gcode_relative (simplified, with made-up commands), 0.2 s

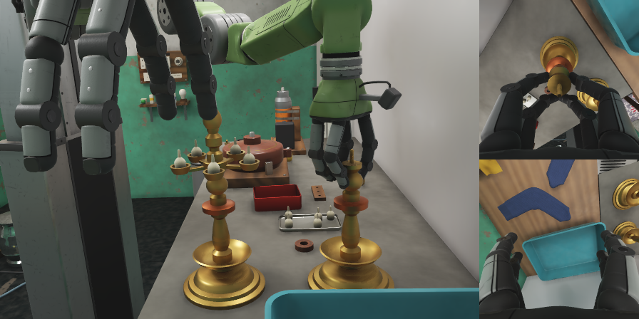R 386 -513 342, 0 0 -100, 0 100 0, 126, tips 18 -74 147, 18 74 147, -18 74 147, -18 -74 147. L 484 -117 181, 1 -1 -100, -52 -85 0, 23, tips 19 19 144, 18 -20 145, -18 -4 145, -18 4 145. Base. Camera 540 -766 391, -31 91 -27, 95 31 -6

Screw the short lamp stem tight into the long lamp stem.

T2 G91 G1 X0.0 Y0.0 Z0.0 A0.0 B0.0 C0.0 S8.7
T2 M100 (thumb) -0.1 25.0 21.3
T2 M100 (index) -1.0 -29.9 35.1
T2 M100 (middle) 0.0 -27.0 41.0
T2 M100 (ring) 0.0 26.9 41.7
